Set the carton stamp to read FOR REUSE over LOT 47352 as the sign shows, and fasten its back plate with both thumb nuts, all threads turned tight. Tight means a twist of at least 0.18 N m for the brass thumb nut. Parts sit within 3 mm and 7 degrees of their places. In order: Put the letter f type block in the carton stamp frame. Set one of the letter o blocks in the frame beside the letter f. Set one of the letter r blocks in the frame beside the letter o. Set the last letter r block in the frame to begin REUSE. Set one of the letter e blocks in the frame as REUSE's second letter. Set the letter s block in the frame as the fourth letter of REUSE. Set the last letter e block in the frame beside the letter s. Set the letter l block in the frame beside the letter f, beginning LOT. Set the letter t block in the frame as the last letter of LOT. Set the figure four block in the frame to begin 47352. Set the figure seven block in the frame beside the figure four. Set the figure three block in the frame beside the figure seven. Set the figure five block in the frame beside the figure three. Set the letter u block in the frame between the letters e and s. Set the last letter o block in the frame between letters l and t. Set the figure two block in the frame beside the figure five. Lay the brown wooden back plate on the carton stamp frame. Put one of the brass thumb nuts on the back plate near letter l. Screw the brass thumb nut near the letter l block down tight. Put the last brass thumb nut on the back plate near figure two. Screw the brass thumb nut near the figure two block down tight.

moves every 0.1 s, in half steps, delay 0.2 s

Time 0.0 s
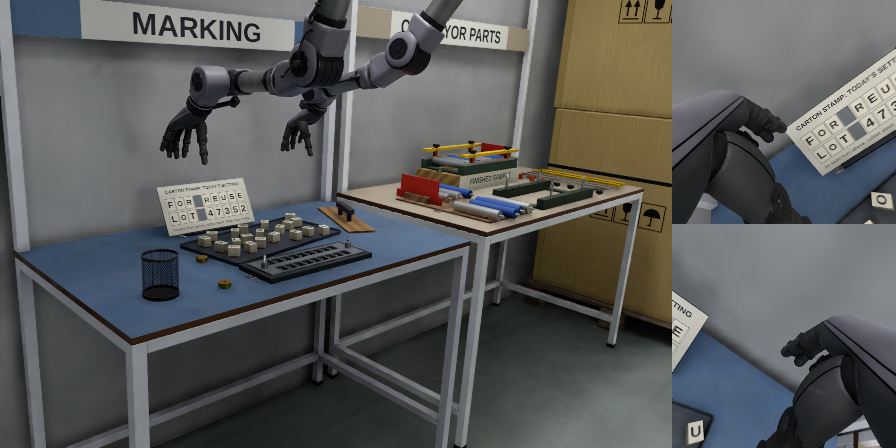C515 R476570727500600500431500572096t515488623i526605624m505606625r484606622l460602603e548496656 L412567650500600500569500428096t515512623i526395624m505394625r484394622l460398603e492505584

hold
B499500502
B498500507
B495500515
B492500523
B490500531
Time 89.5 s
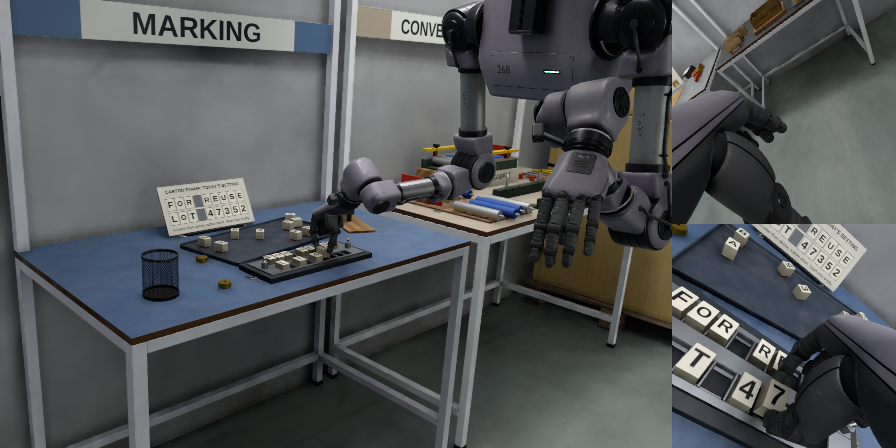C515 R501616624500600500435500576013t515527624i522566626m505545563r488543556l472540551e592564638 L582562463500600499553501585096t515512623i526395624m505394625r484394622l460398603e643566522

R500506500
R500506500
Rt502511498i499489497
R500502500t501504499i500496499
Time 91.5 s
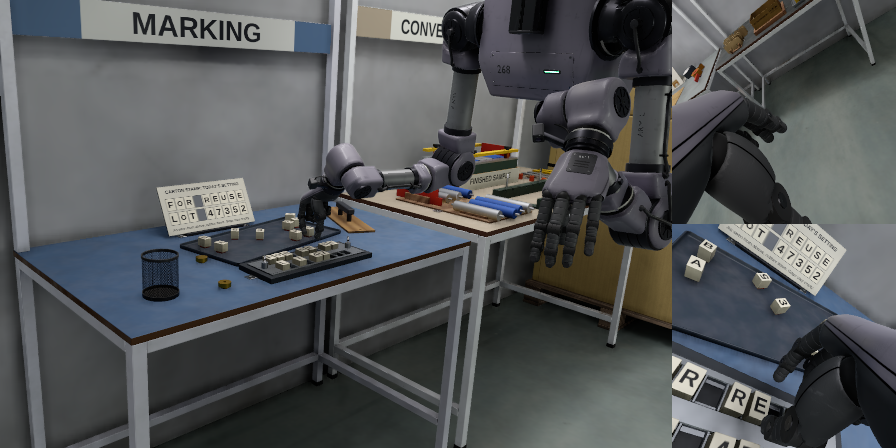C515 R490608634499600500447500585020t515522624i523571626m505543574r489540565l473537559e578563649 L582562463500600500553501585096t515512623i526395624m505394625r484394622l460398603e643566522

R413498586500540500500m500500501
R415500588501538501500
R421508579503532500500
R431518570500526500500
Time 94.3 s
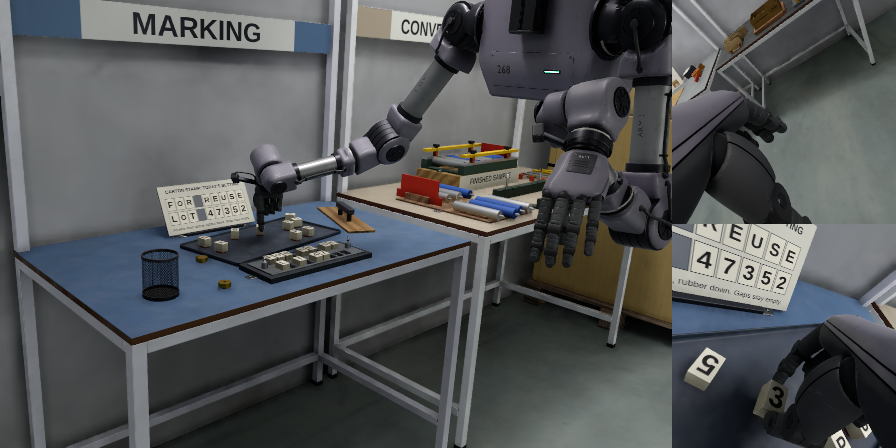C515 R456614668500600500495500600013t514526624i522565625m505544568r489540560l473538554e539552653 L582562463500600499553501585096t515512623i526395624m505394625r484394622l460398603e643566522

R593488421500466497500
R596498418499462499500m500501498r500501499l500501498
R598502420499462499500
R598502420500460500500
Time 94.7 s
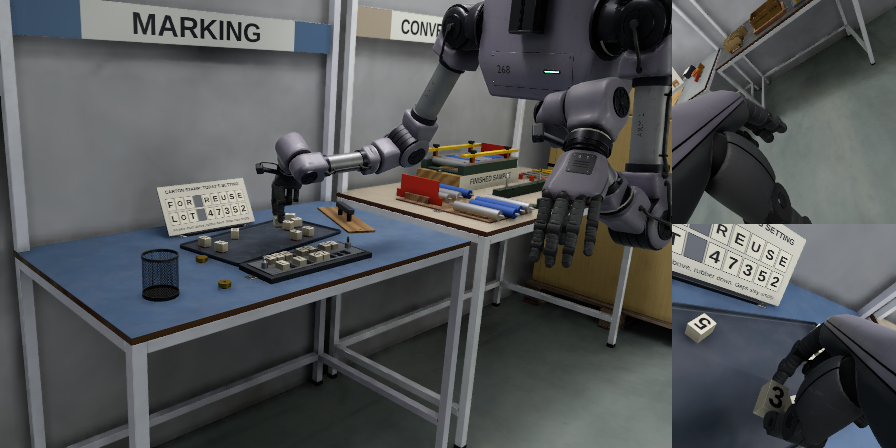C515 R472606656500600501476499597013t514526624i522565625m505544564r488541557l473539552e555555661 L582562463500600500553501585096t515512623i526395624m505394625r484394622l460398603e643566522

R596504421500462500500m500501499r500501499l500501500
R593510424499466499500
R583516431499472499500
R558526451500482500500
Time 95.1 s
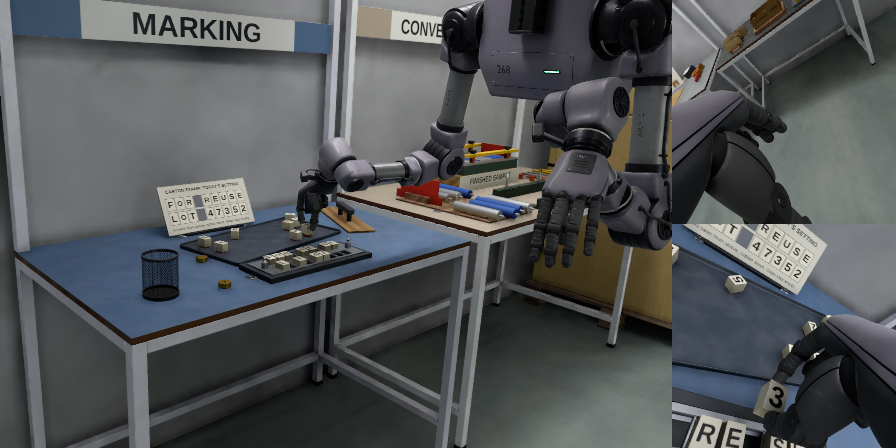C515 R492606639500600501450499586014t514526624i522565625m505545563r488542556l472540551e579561654 L582562463500600499553501585096t515512623i526395624m505394625r484394622l460398603e643566522

R531534474500490500500
R509524492
hold
hold
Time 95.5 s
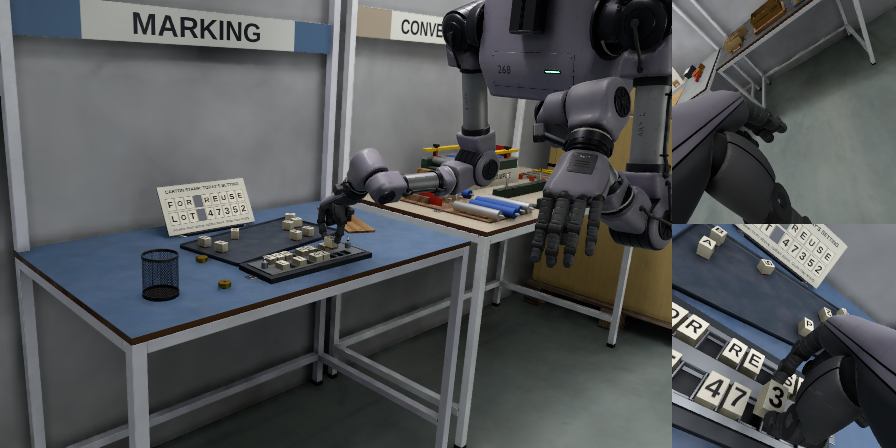C515 R505611628500600501438499578014t514526624i522565625m505545563r488543556l472540551e596563643 L582562463500600499553501585096t515512623i526395624m505394625r484394622l460398603e643566522

hold
R500502500
R499506501
R499510501t504514496
R500512500
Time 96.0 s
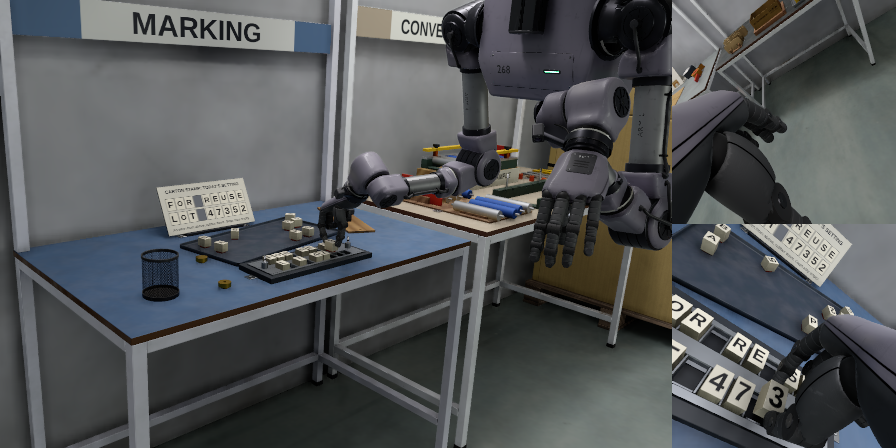C515 R506612628500600501437499578014t514526624i522565625m505545562r488543556l472540551e596563643 L582562463500600499553501585096t515512623i526395624m505394625r484394622l460398603e643566522

R500512500
R500512500
R500512500
R500512500
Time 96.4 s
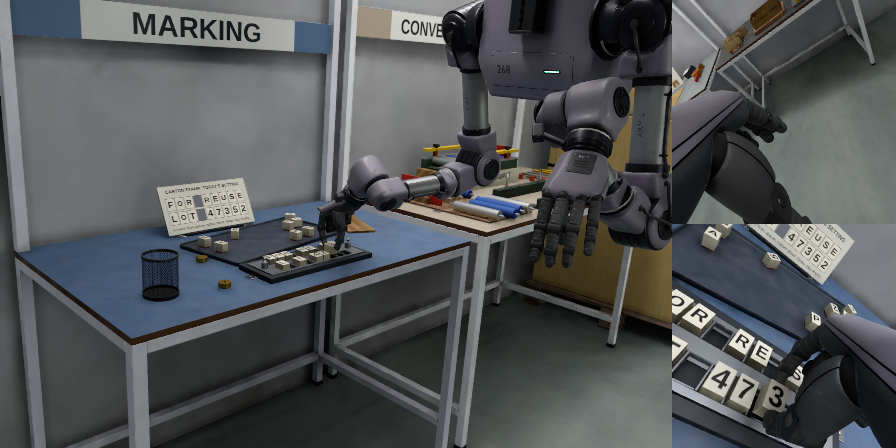C515 R506615628500600501437499578014t515527624i522565625m505545562r488543556l472540551e596563643 L582562463500600499553501585096t515512623i526395624m505394625r484394622l460398603e643566522

R500510500
R500508500
R500506500
R500504500
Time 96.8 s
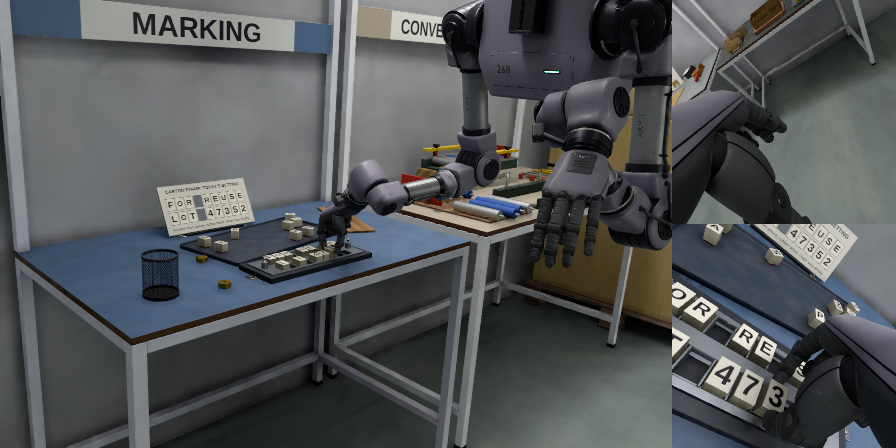C515 R506617628500600501437500578014t515527624i522565625m505545562r488543556l472540551e596563642 L582562463500600499553501585096t515512623i526395624m505394625r484394622l460398603e643566522

R500502500t501507498i499493498
R500502500t500499500i500499500
R500502500i500501500
hold
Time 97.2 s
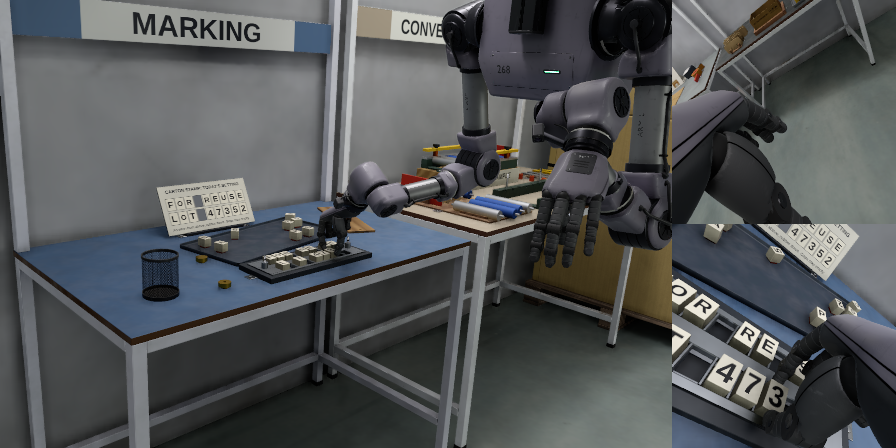C515 R506618628500600501437499578014t515526624i522565625m505545562r488543556l472540551e596563642 L582562463500600499553501585096t515512623i526395624m505394625r484394622l460398603e643566522

Rt501500500i500501500
Rt500499500i500501500
Rt500497500i500503500
hold
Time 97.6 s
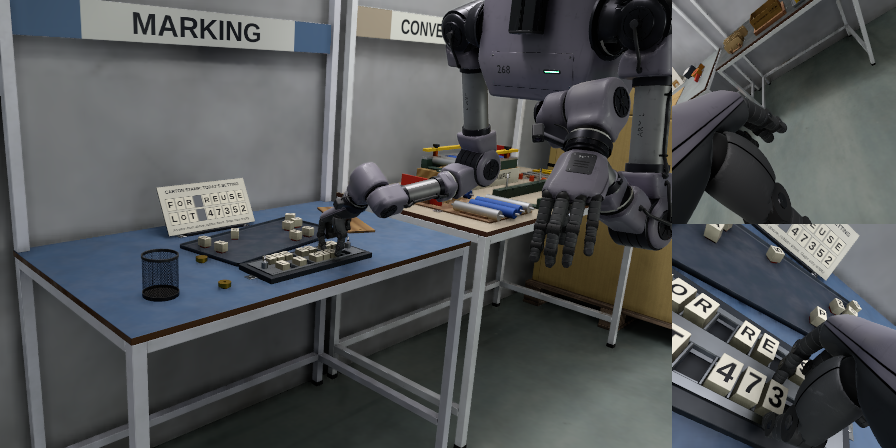C515 R506619628500600501437499578017t515525624i522567625m505545562r488543556l472540551e596563642 L582562463500600499553501585096t515512623i526395624m505394625r484394622l460398603e643566522

Rm500499503r500499503l500499502
R499488501i500501500m500498507r500499505l500499504
R499466501i500501500m500498507r500499505l500499504
R478452515499506499500m500499507r500499505l500499505
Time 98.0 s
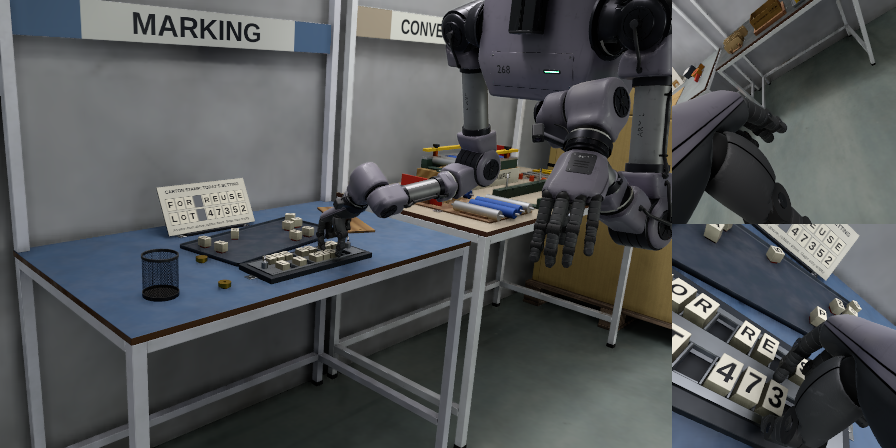C515 R506619628500600501437499578021t515522624i523570625m505545563r488543556l472540551e596563642 L582562463500600499553501585096t515512623i526395624m505394625r484394622l460398603e643566522

R444452533499512499500m500500505r500499505l500499504
R410460551500518500500r500499504l500499503
R398478557500522500500l500499502
R396494559500526500500
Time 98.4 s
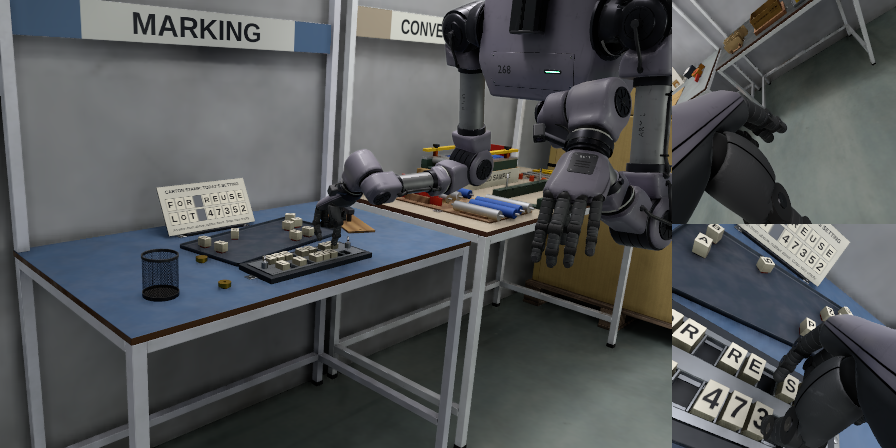C515 R501610632500600500441500580020t515522624i523571625m505543572r489541563l473538557e589563647 L582562463500600499553501585096t515512623i526395624m505394625r484394622l460398603e643566522

R396500559500528500500m500500501
R397498560501530501500
R393498561501530501500
R395500560501528501500
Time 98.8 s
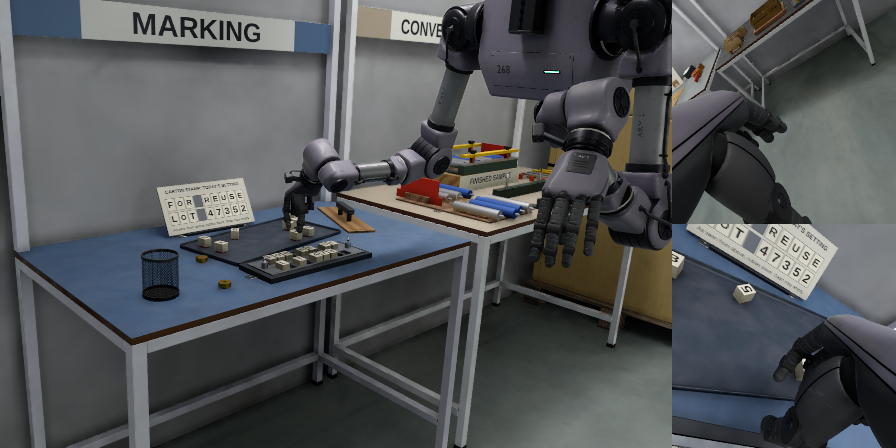C515 R478608644501600499456501590020t515522624i523571625m505543574r489540566l473537559e564560655 L582562463500600499553501585096t515512623i526395624m505394625r484394622l460398603e643566522

R395500560501528501500
R399504559500524500500
R405512553500520500500
R425522543501516501500
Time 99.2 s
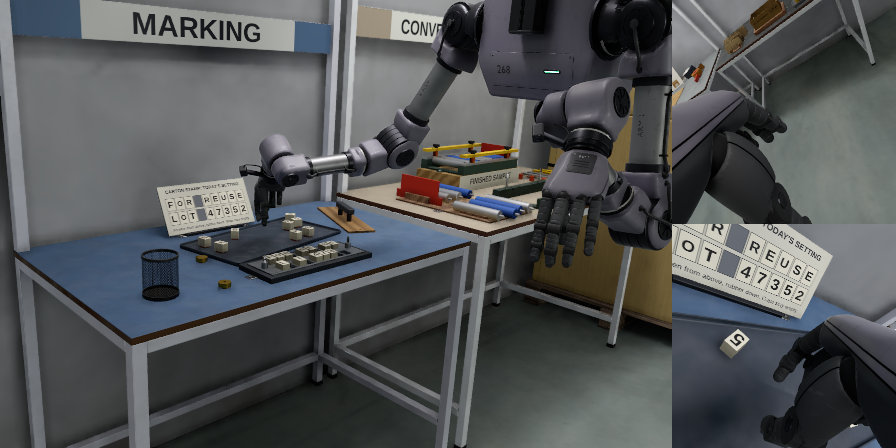C515 R455608657500600500477500597020t515522624i523571625m505543574r489540566l473537559e541554652 L582562463500600499553501585096t515512623i526395624m505394625r484394622l460398603e643566522

R454534524
R484532507503502500500
hold
R500506497
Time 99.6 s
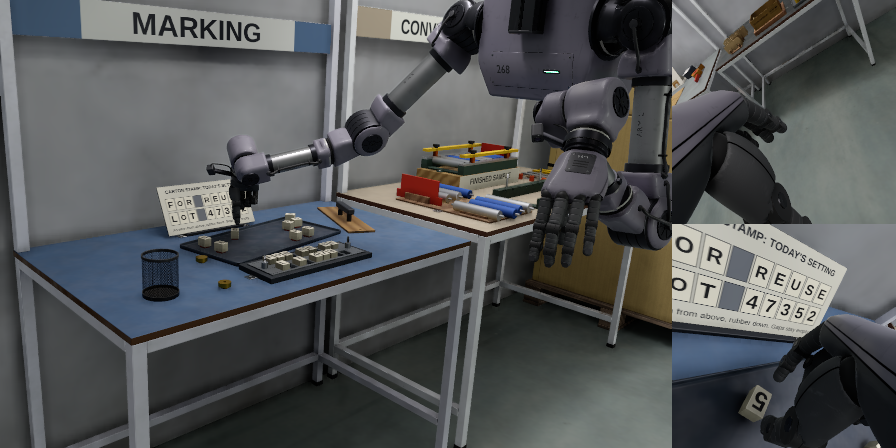C515 R439612666500600499489501599020t515522624i523571625m505543574r489540566l473537559e523545640 L581562463499600499553501585096t515512623i526395624m505394625r484394622l460398603e643566522

R499502499
hold
hold
hold
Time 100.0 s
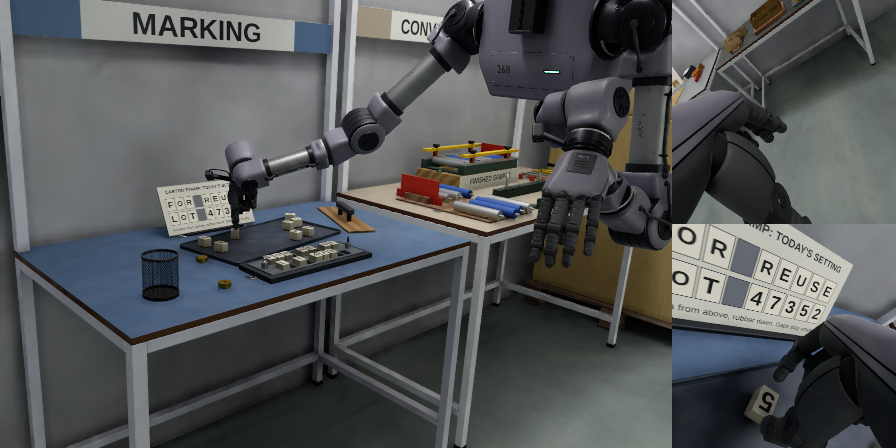C515 R439614666501600500489500599020t515522624i523571625m505543574r489540566l473537559e521544638 L582562463500600499553501585096t515512623i526395624m505394625r484394622l460398603e643566522

R500508500
R500516503
R500522503
R501520501t500501500i500499500
R500512500t500504500i499495500
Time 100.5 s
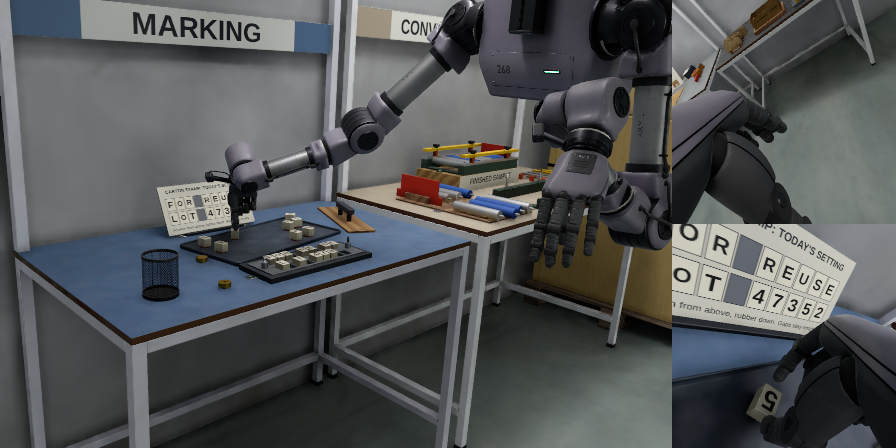C515 R439616666500600500489500599020t515522624i523571625m505543574r489540566l473537559e520543637 L582562463500600499553501585096t515512623i526395624m505394625r484394622l460398603e643566522

R500506500
R499504501t500504500i500495500
Rt500499500i500499500
R500502500t501504499i500495498m500500499
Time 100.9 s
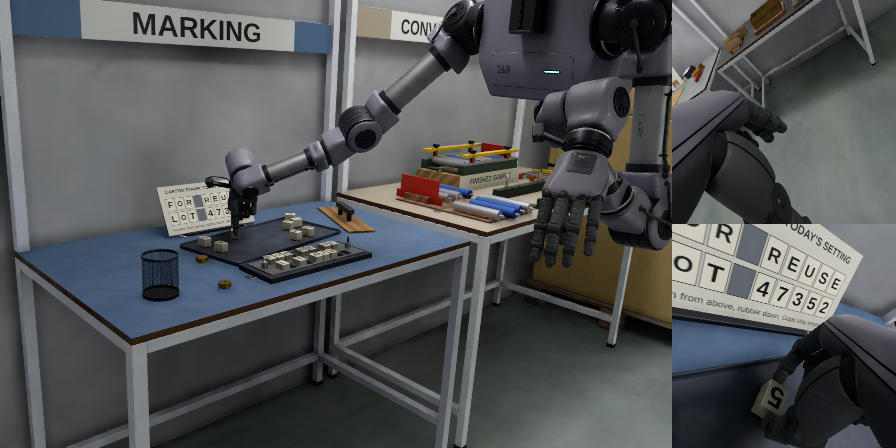C515 R439619667500600500489500599016t515524624i522567626m505543574r489540566l473537559e519542635 L582562463500600499553501585096t515512623i526395624m505394625r484394622l460398603e643566522

Rt501510498i499490497m500500497r500500497l500500498
Rt501514497i499487496
Rm500500497r500500497l500500497
R500496500t502513497m500500497r500500497
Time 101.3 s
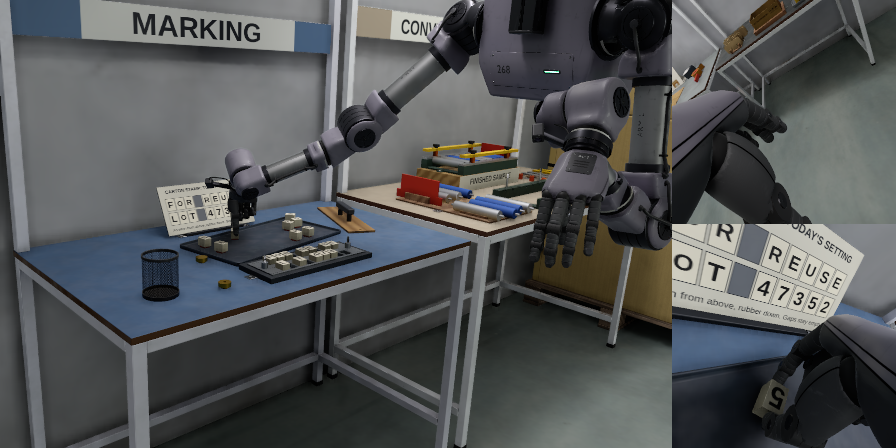C515 R439619667500600500489500599014t515525624i522565625m505543573r489540565l473537559e519542635 L582562463500600499553501585096t515512623i526395624m505394625r484394622l460398603e643566522

R500474500t503513497m500500497l500500498
R501454499499496501500m500500497r500500497l500500498
R514454492499478501500m500500497r500501497l500500498
R532462481500460500500
